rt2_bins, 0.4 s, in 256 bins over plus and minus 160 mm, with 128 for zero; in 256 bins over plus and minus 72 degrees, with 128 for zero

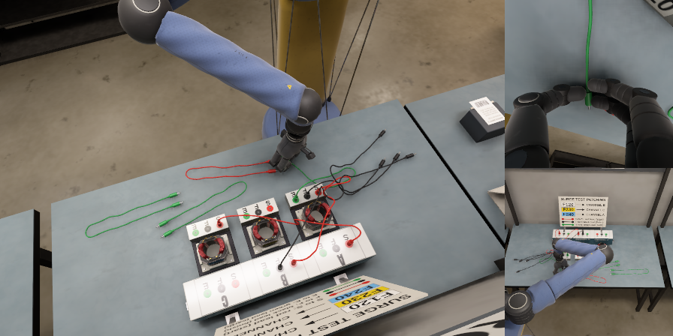R 637 -272 3, -5 -8 -100, 57 -82 4, 4, tips 0 -16 158, 15 7 159, -15 14 160. Base. Camera 1163 -426 992, -46 2 -89, 14 99 -5

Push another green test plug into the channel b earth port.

0 128 128 139 128 128 128 255 128 129 128 128 128 128 128 128 128 128 128 128
